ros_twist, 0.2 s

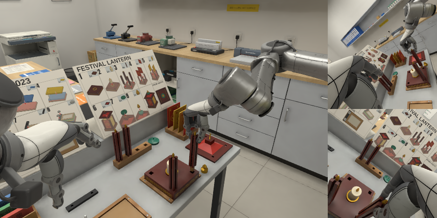R 532 -33 180, 0 0 -100, 100 0 0, 6, tips 16 34 134, 17 65 136, 7 49 68, -11 47 60. L 522 353 304, 17 -29 -94, -48 81 -34, 104, tips 9 10 133, 25 -112 135, 6 -113 135, -11 -113 131. Base. Camera 187 463 584, 63 -64 -45, -72 -69 -2

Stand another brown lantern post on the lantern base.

right_twist: {linear: {x: -0.003, y: 0.002, z: -0.036}, angular: {x: 0.00, y: 0.00, z: 0.00}}
right_gripper: {position: 0.000}
right_thumb: {thumb_x: 0.000, thumb_y: 0.000, thumb_z: 0.000}
right_index: {index_x: 0.000, index_y: 0.000, index_z: 0.000}
right_middle: {middle_x: 0.000, middle_y: 0.000, middle_z: 0.000}
right_ring: {ring_x: 0.000, ring_y: 0.000, ring_z: 0.000}
left_twist: {linear: {x: 0.000, y: 0.000, z: 0.000}, angular: {x: 0.00, y: 0.00, z: 0.00}}
left_gripper: {position: 0.104}
left_thumb: {thumb_x: 0.000, thumb_y: 0.000, thumb_z: 0.000}
left_index: {index_x: 0.000, index_y: 0.000, index_z: 0.000}
left_middle: {middle_x: 0.000, middle_y: 0.000, middle_z: 0.000}
left_ring: {ring_x: 0.000, ring_y: 0.000, ring_z: 0.000}
cmd_vel: {linear: {x: 0.000, y: 0.000}, angular: {z: 0.00}}
